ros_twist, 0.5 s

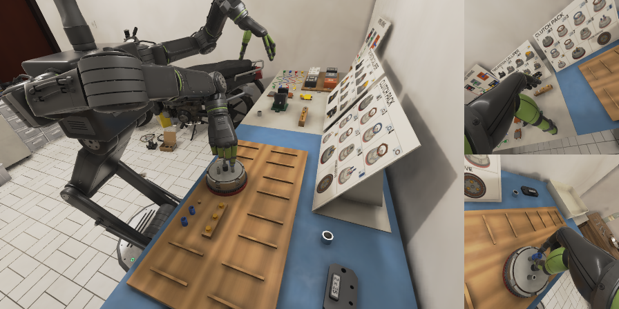R 477 -92 114, 1 0 -100, 45 -89 0, 4, tips 15 33 124, 16 59 126, 7 45 63, -10 43 56, -22 41 51. L 495 293 317, 0 0 -100, -100 0 0, 96, tips 15 12 123, 21 -106 124, 4 -106 125, -13 -107 122, -28 -104 102. Base. Camera 624 -566 505, -23 77 -60, 97 24 -7

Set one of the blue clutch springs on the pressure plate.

right_twist: {linear: {x: 0.001, y: 0.000, z: -0.010}, angular: {x: 0.00, y: 0.00, z: 0.00}}
right_gripper: {position: 0.000}
right_thumb: {thumb_x: 0.000, thumb_y: 0.000, thumb_z: 0.000}
right_index: {index_x: 0.000, index_y: 0.000, index_z: 0.000}
right_middle: {middle_x: 0.000, middle_y: 0.000, middle_z: 0.000}
right_ring: {ring_x: 0.000, ring_y: 0.000, ring_z: 0.000}
right_little: {little_x: 0.000, little_y: 0.000, little_z: 0.000}
left_twist: {linear: {x: 0.000, y: 0.000, z: 0.000}, angular: {x: 0.00, y: 0.00, z: 0.00}}
left_gripper: {position: 0.096}
left_thumb: {thumb_x: 0.000, thumb_y: 0.000, thumb_z: 0.000}
left_index: {index_x: 0.000, index_y: 0.000, index_z: 0.000}
left_middle: {middle_x: 0.000, middle_y: 0.000, middle_z: 0.000}
left_ring: {ring_x: 0.000, ring_y: 0.000, ring_z: 0.000}
left_little: {little_x: 0.000, little_y: 0.000, little_z: 0.000}
cmd_vel: {linear: {x: 0.000, y: 0.000}, angular: {z: 0.000}}
